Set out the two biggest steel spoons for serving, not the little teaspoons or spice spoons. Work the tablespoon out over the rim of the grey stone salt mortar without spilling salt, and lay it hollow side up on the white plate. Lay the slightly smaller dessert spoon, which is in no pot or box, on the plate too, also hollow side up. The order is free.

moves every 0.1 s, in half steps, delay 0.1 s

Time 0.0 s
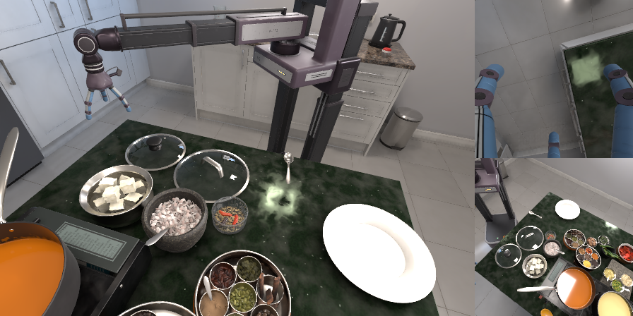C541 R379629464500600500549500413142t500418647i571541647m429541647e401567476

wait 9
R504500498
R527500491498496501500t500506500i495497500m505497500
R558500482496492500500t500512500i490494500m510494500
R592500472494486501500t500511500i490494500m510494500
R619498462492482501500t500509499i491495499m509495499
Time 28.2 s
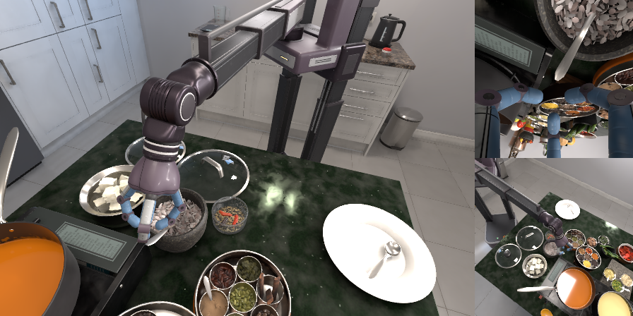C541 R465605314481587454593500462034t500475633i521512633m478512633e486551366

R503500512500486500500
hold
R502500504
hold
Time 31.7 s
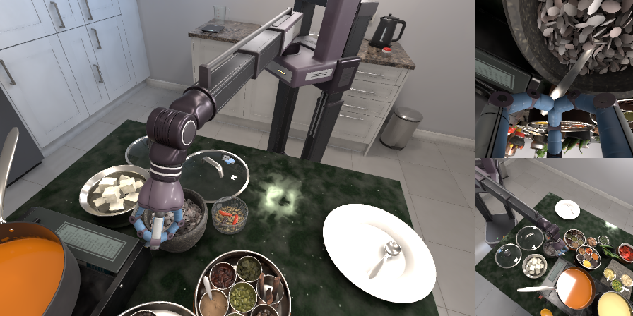C541 R466620316484587453595500468000t500491630i506505629m494505630e485566368

Rt500504498i495495496m505496496
Rt500503499i497496498m504497497
Rt500502500i498497499m502498499
Rt500501501i500498500m501498500
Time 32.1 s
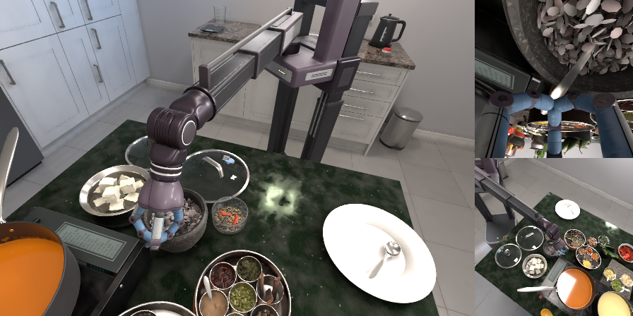C541 R466620316484587453595500468000t500491630i506505630m494505630e485566368

Rm500499500
Rt500500501i501499501
Ri502499501m499500500
Rt500499501
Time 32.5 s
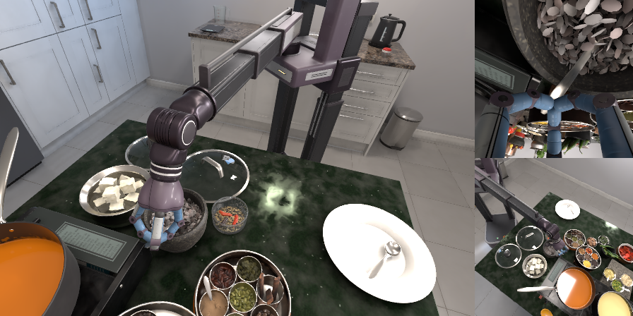C541 R466620316484587453595500468001t500491631i506505630m493505631e485566368

R499500498498500501500m499500501
R500494500494500501500i502499502
R500488504488500503500
R499480507483500505500
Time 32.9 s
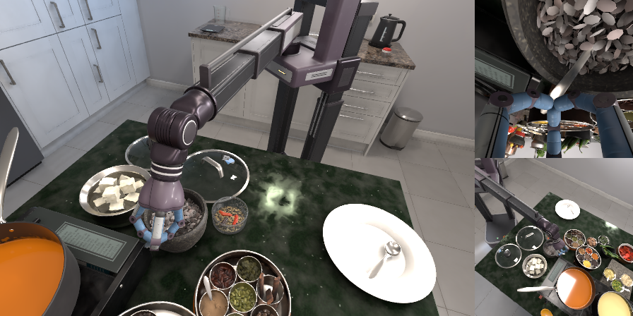C541 R466619316484586452595500468003t500490631i507505631m492505632e485566368

R498474510477500508500t500500501
R498468510475500508500i501500500
R498466510473500509500
R498464510473500509500m499500500
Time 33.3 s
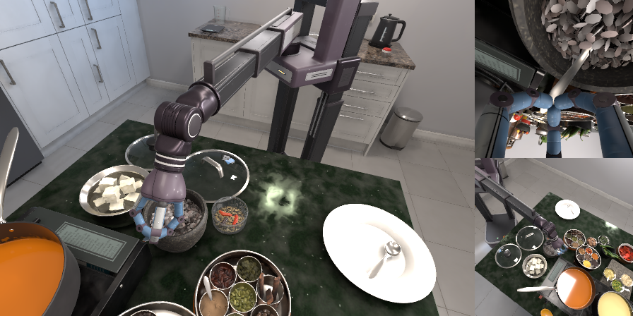C541 R466616317481580443595500468004t500490632i508505632m492505632e486566375

R498464510473500509500
R498462512475500508500
R498462512475500508500
R499460513475500508500
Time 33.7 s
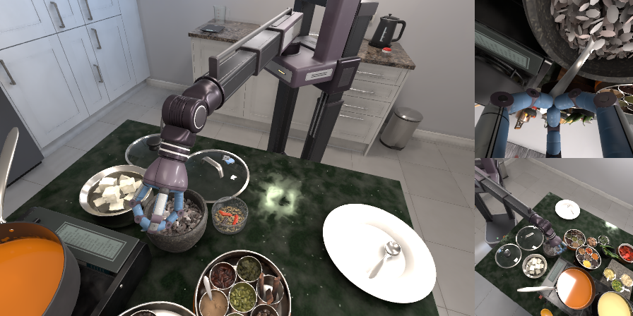C541 R465610318477571433595500468004t500490632i508505632m491505632e488566382

R499458513473500509500
R500456515473500509500
R501456517473500509500
R502456519475500508500
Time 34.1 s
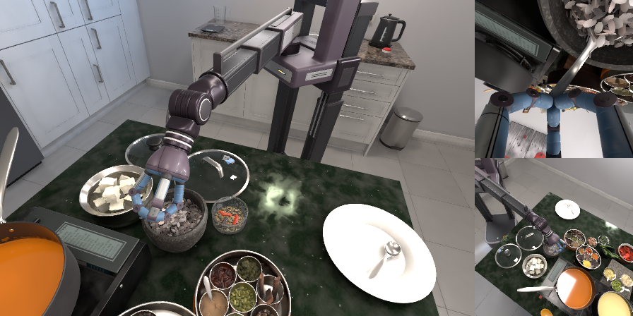C541 R465603320474560424595500468004t500490632i508505632m491505632e490566389

R505454522475500508500
R506454524475500508500
R508452525473500509500
R508450525473500509500
